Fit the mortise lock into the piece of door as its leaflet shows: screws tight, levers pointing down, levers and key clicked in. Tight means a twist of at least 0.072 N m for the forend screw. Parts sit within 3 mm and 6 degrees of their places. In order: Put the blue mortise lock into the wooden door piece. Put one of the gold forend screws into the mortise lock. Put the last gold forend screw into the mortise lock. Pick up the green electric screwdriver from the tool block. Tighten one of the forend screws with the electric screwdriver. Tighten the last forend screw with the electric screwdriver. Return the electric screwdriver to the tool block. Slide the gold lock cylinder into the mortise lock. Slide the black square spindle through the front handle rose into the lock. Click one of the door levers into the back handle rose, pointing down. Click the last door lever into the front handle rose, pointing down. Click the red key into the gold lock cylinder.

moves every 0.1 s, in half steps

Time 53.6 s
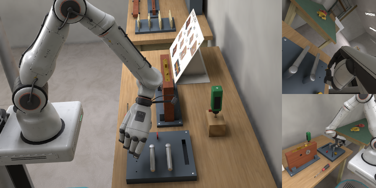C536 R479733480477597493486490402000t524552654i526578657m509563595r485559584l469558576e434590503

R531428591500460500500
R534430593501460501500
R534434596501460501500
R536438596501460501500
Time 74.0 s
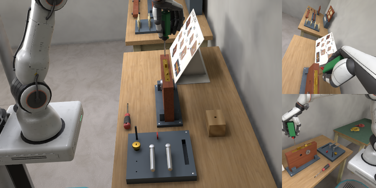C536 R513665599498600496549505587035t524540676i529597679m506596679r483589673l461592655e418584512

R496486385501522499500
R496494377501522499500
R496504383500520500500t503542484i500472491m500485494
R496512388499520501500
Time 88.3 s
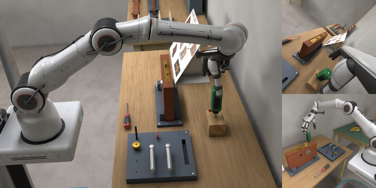C536 R558692530503600499487501599136t521485675i533649677m509649678r486557595l470554588e463618494

R484498496501510501500t500512501i500489501m500494499r500500498
R465498490501522504500t500517501i500485501m500489500l500501498
R444502483503526506500t500514500i501488500m500487500
R427510477503526506500t500513500i501490500m500487500
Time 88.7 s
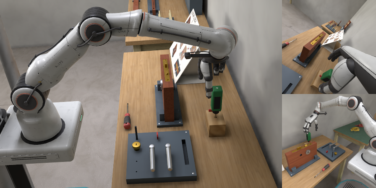C536 R551692528500600500499500600113t522501676i533634678m509638678r486557594l469555585e455607492

R418518471501526504500t500514500i500488500m500488500
R408524467501526504500t500516500i500488500m500488500
R398534463501524507500t500513500i500489500m500488500
R393542460501522507500t500511500i500488500m500488500
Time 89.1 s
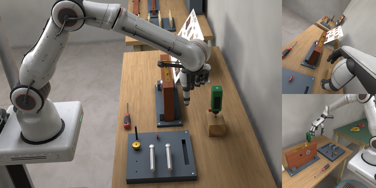C536 R529699521497600502521499598078t521520676i534618678m509620678r486557594l469555585e439592489

R393546460501522507500t500509500i500488500m500488500
R394550459501522507500t500508500i500488500m500488500
R397552459501520507500t500508500i500488500m500488500
R398554460500518506500t500506500i500495500m500489500
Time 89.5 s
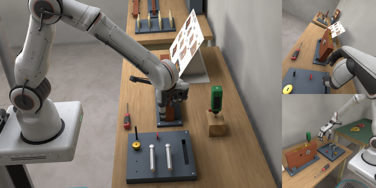C536 R507711512494600505537498593052t521530676i534602678m509605678r486557594l469555585e425584487

R397556459500518506500t500501500i500496500m500495500
R398558457500520506500t500502500m500497500
R404558457500520506500t500504499i500495499m500498499r500500499l501500499
R411558461500520506500t500500501i500499500m500499500r500501500l501500500
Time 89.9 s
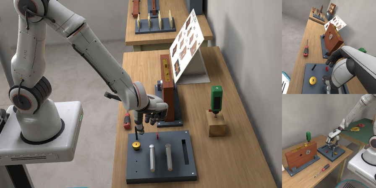C536 R485724503491599507551498586044t521534676i534599678m509600677r486557593l470555584e416581484

R422554467501518507500t500504500i500497500m500497500r500500499l500500499
R449544477500514506500t500499501i500502501m500500501r500500501l500501500
R477534489499508504500i500501500
R494524497497504503500l501500501
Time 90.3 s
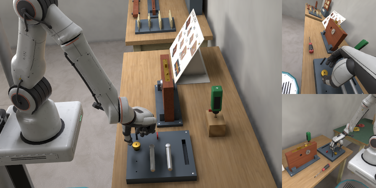C536 R476733499489599509560499580045t521533677i534600678m509600678r486557594l470556584e417582481

R499518499t500499500
hold
hold
R500498500
hold
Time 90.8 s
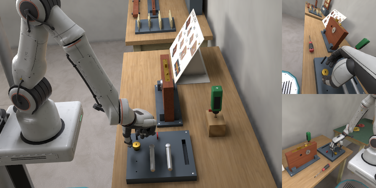C536 R476735499489599508560500580046t521533677i534600678m509600678r486557594l470555585e419583480

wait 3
R500500500
R501500501
hold
hold
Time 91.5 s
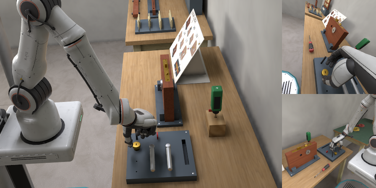C536 R477735499489599508560500580046t521533677i534600678m509600678r486557594l470555585e419583480

hold
R497518500501500499500
R497534500t500504500i500497500m500497500
R499538499t500510500i500492500m500491500
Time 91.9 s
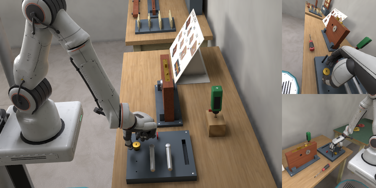C536 R476740499489599509560500580042t521535677i534598678m509598678r486557594l470555585e423584479

R501526499t500513500i500488500m500487500
R500514500t500512500i500488500m500487500
Rt500501499i499500500m500500499r500500499l500500499
R497500500t501508497i499500499m500499498r500500497l500500497
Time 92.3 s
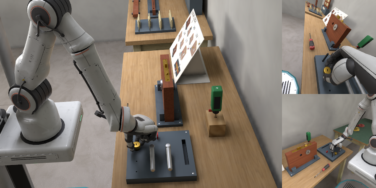C536 R477742499489599509560499580029t521541677i534591679m509591679r486557594l470555585e427586478

Rt501515495i499498498m500496497r500500496l501500496
Rt501517495i499494498m500493497r500500496l501501496
R500494500t501516496i499491498m499491497r500500496l501501496
R500476500r500500496l501501496
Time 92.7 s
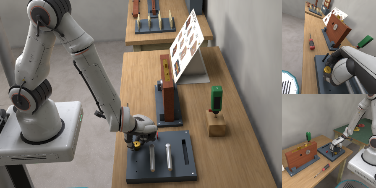C536 R477742499489599509560500580026t522543676i534591678m509591678r486557588l470556579e427586478

R500454500r500500496
R497446500r500501496l500501497
R497448500r500501496l500501497
R500446503499498501500
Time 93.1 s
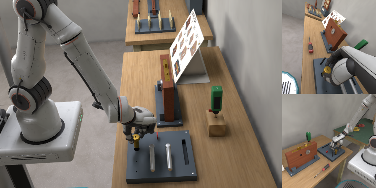C536 R476731499490599508560499580026t522543676i534591678m508591678r487557584l470558575e416582481

R501438510494492500500r499501497l500501497
R503428528479476501500
R503420545462462501500t500516496r499502498
R504424555455454500500r500502498l500501499
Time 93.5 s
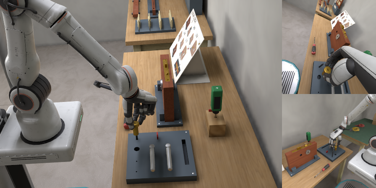C536 R477715505490599486542517589026t521543676i534591678m508591678r486559581l469559573e401577489

R504436558455454500500
R503448562456456501500r500502499
R503456565458456500500
R500464568458456500500
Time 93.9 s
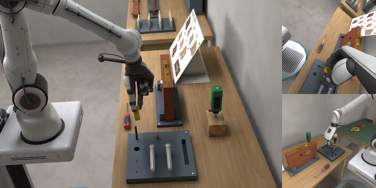C536 R478705516499590456516544589026t521543676i534591678m508591678r486561580l469559572e395577493

R498472569458456500500
R497480574455454500500
R495488578455452500500
R494496579455452500500
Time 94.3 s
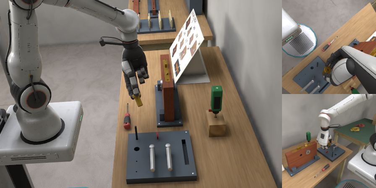C536 R479699533522567429485574565026t521543676i534591678m508591678r486561580l469559572e403578502

R494502579453454498500
R494508579452454500500
R494514579453454501500
R493520578455452500500
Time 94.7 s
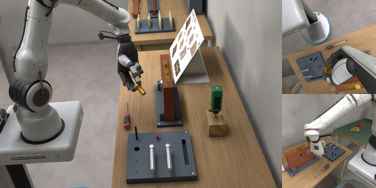C536 R479700550549539422469591527026t521543676i534591678m508591678r486561580l469559572e412586522

R493526578453452498500
R495530578453452498500
R497536576452452500500
R497540574452452500500
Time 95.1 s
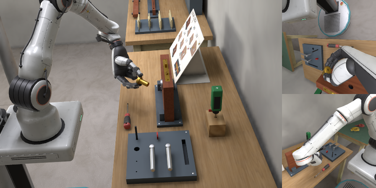C536 R480706568575513435467593481026t521543676i534591678m508591678r486561580l469559572e413600545

R498542572453452498500
R503544568453452498500
R508546562453452498500
R515542552455452500500
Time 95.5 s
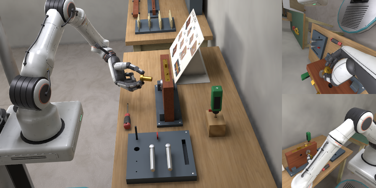C536 R482714583592496460479581445026t521543676i534590678m508591678r486561580l469559572e410618563

R521536544455452500500
R527526527460460500500
R530514510475474500500
R528504500486486500500
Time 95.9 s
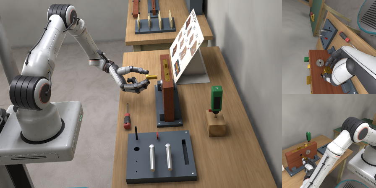C536 R488720592599489491499561421026t521543676i534590678m508591678r486561580l469559572e409627568

R523498497
R514498497500498500500
hold
hold
hold
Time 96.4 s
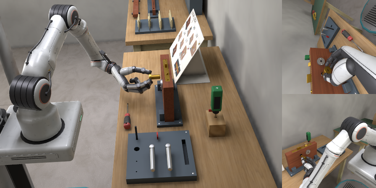C536 R491720592599489493501560420026t521543676i534590678m508591678r486561580l469559572e410628568

hold
hold
hold
R499496496
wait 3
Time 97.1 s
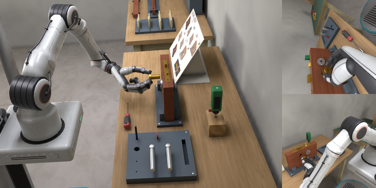C536 R491720592599489493501560420026t521543676i534590678m508591678r486561580l469559572e410627568

R501498499500502497500
R506498500499504493500
R507498501499502493500
R506498500
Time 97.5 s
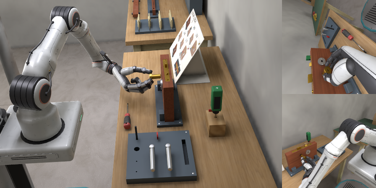C536 R492719592599486491501559420026t521543676i534590678m508591678r486561580l469559572e411630569

R507498499
R508500497
R510500496
R508498497
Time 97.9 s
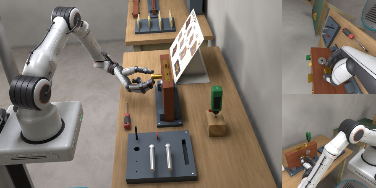C536 R494720592598485491502559420026t521543676i534590678m508591678r486561580l469559572e412630569

R510498499
R510498499
R511498497
R510496499
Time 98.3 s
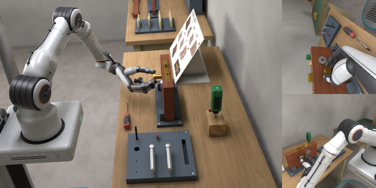C536 R496720592599485491502559420026t521543676i534590678m508591678r486561580l469559572e413631569

R510498499
R511498497
R508498497
hold
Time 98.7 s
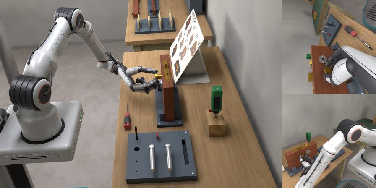C536 R498720592599485491502559420026t521543676i534590678m508591678r486561580l469559572e415631568

Ri498492497
hold
hold
R507496499503500500500
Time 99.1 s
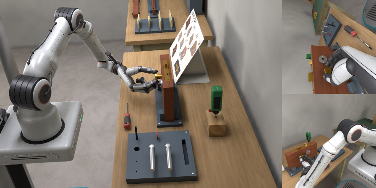C536 R498720592599485491502559420026t521543676i533590677m508591678r486561580l469559572e415631568

R518496499506500500500
R521498499506500500500
Rt502515496m501492497
R501498496t501507498i500496499m500496498
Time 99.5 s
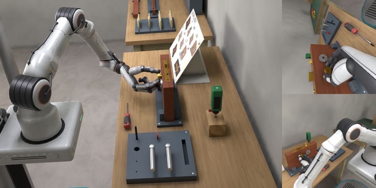C536 R502720592599486491502562421026t521543677i533590677m509591678r486561580l469559572e416631568

R499500496t499500500i500501500m499500500
Rt500499500m499501500
Rt500499500i500502500m500502500
R494498497t500499500i500502500m500503500
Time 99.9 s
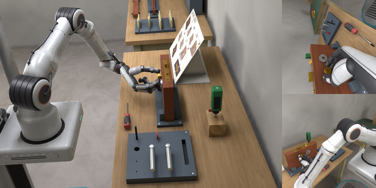C536 R502720592599486491502562421030t521540677i533592678m508592678r486561580l469559572e416631568

R487498499t500498500i500504500m500504500
R482498499t500497499i500503500
R480500494i500501500
R484502490t501498500m501501500r500498505l500500503
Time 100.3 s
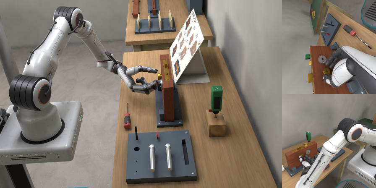C536 R498720591599486491502562421036t520538676i533595678m508596678r486561580l469559573e415630568

R492506489i500501500l501497507
R501506490r500496506l500498505
R507504493r500498507l501497507
R508500497r500499506l501499506
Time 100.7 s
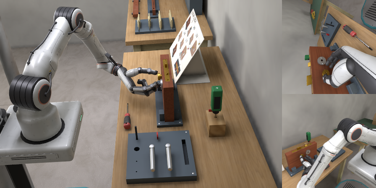C536 R498721590599486491502562421038t521537677i533596678m509596678r486557589l469556581e415630568

R510498499r500501505l501498504
R508498500r500500503l501500502
R506498497r500500502
R500498497
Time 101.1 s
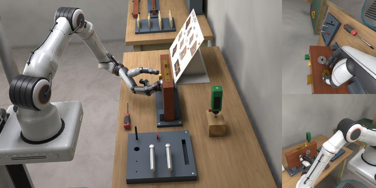C536 R500721590599486491502562421038t521537677i533596678m509596678r486557593l470556584e416631568

R496498499
R484498499
R472498497t500501500i500501500r500500501l500500501
R472500494509504492500t500505500i500495500m500495500
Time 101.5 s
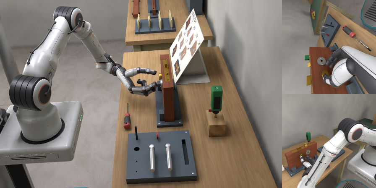C536 R496721590598485491502562422038t521537677i533596678m509596678r486557593l470556584e414630568

R482502493520506480500i500490500
R490506482530510470500t500505500m500495500
R490508467538512462500t500504500i500496500m500495500
R489510455544514456500t500504500i500499500m500495500
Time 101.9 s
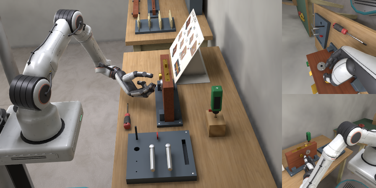C536 R493722584591466477513578438023t522543677i533587678m509589678r486557594l470556585e414634570

R487508448545514455500t500499500i500501500m501500500
R489508443547514456500t500504499i500497500m500498499r500500499l500500499
R489508443545514458500t500502500i500499500m500499500r499500500l501500500
R488506442544516456500t500506499i500498500m500496499r500500499l500500499
